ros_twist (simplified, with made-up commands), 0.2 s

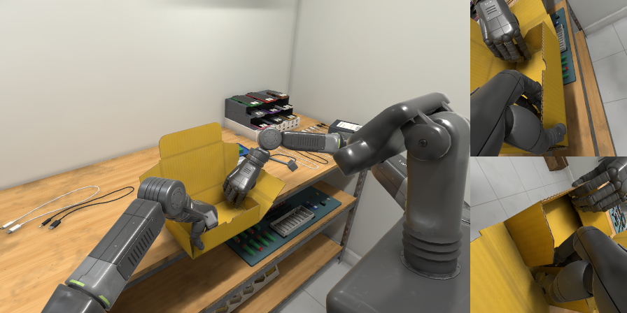R 579 -90 841, 30 10 -95, -33 94 -1, 0, tips 20 41 123, 21 54 127, 3 47 122, -12 44 119, -27 48 109. L 496 93 862, 0 -1 -100, -30 95 -1, 25, tips 21 -29 123, 20 -65 125, 4 -72 124, -13 -73 122, -28 -67 109. Base. Camera 53 392 1384, 66 -59 -47, -66 -75 3

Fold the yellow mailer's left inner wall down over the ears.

right_twist: {linear: {x: 0.000, y: 0.000, z: 0.000}, angular: {x: 0.00, y: 0.00, z: 0.00}}
right_gripper: {position: 0.000}
right_thumb: {thumb_x: 0.000, thumb_y: 0.000, thumb_z: 0.000}
right_index: {index_x: 0.000, index_y: 0.000, index_z: 0.000}
right_middle: {middle_x: 0.000, middle_y: 0.000, middle_z: 0.000}
right_ring: {ring_x: 0.000, ring_y: 0.000, ring_z: 0.000}
right_little: {little_x: 0.000, little_y: 0.000, little_z: 0.000}
left_twist: {linear: {x: 0.000, y: 0.000, z: 0.000}, angular: {x: 0.00, y: 0.00, z: 0.00}}
left_gripper: {position: 0.010}
left_thumb: {thumb_x: 0.000, thumb_y: 0.000, thumb_z: 0.000}
left_index: {index_x: 0.000, index_y: 0.000, index_z: 0.000}
left_middle: {middle_x: 0.000, middle_y: 0.000, middle_z: 0.000}
left_ring: {ring_x: 0.000, ring_y: 0.000, ring_z: 0.000}
left_little: {little_x: 0.000, little_y: 0.000, little_z: 0.000}
cmd_vel: {linear: {x: 0.000, y: 0.000}, angular: {z: 0.00}}
